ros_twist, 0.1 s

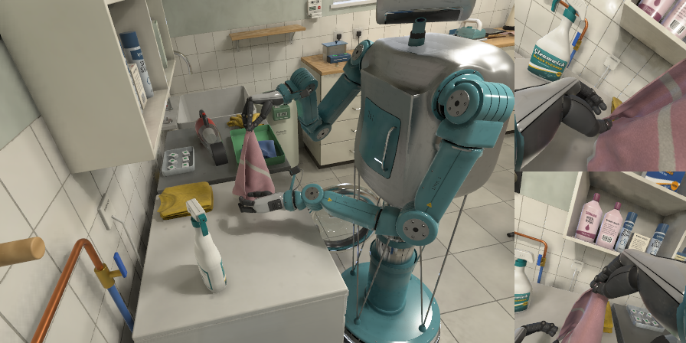R 496 -91 1162, 53 36 -77, 85 -23 48, 0, tips 13 44 124, 22 48 125, 3 49 127. L 541 -31 947, 53 -82 -24, -84 -54 0, 20, tips 15 -30 123, 21 -64 125, 4 -66 125. Base. Camera 584 782 1555, -9 -84 -53, -98 17 -10

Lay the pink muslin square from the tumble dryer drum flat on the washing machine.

right_twist: {linear: {x: 0.000, y: 0.000, z: 0.000}, angular: {x: 0.00, y: 0.00, z: 0.00}}
right_gripper: {position: 0.000}
right_thumb: {thumb_x: 0.000, thumb_y: 0.000, thumb_z: 0.000}
right_index: {index_x: 0.000, index_y: 0.000, index_z: 0.000}
right_middle: {middle_x: 0.000, middle_y: 0.000, middle_z: 0.000}
left_twist: {linear: {x: 0.024, y: -0.033, z: -0.022}, angular: {x: 0.00, y: 0.00, z: 0.00}}
left_gripper: {position: 0.026}
left_thumb: {thumb_x: 0.000, thumb_y: 0.000, thumb_z: 0.000}
left_index: {index_x: 0.000, index_y: 0.001, index_z: 0.009}
left_middle: {middle_x: 0.000, middle_y: 0.000, middle_z: 0.000}
cmd_vel: {linear: {x: 0.000, y: 0.000}, angular: {z: 0.00}}
